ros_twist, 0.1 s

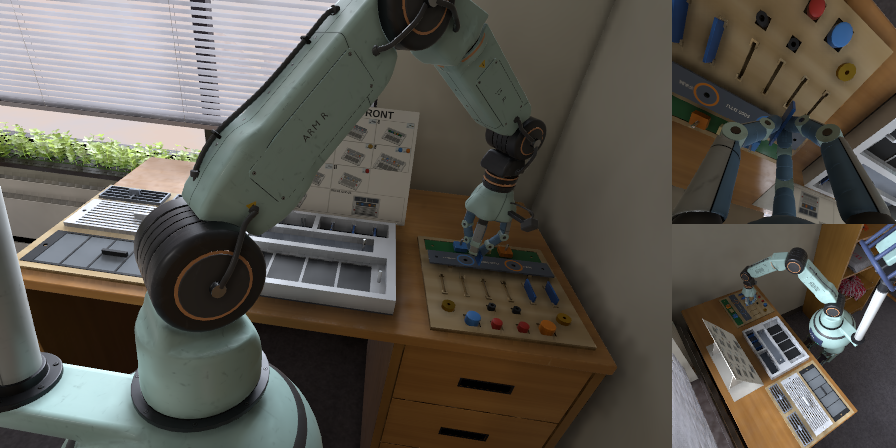R 334 -419 95, 0 0 -100, -8 100 0, 2, tips 0 -11 147, 7 4 146, -6 4 146. Base. Camera -364 -177 562, 84 7 -54, 13 -99 7

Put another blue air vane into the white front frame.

twist: {linear: {x: 0.068, y: 0.263, z: -0.005}, angular: {x: -0.03, y: -0.01, z: 0.16}}
gripper: {position: 0.000}
thumb: {thumb_x: 0.000, thumb_y: 0.000, thumb_z: 0.000}
index: {index_x: 0.000, index_y: 0.000, index_z: 0.000}
middle: {middle_x: 0.000, middle_y: 0.000, middle_z: 0.000}
cmd_vel: {linear: {x: 0.000, y: 0.000}, angular: {z: 0.00}}
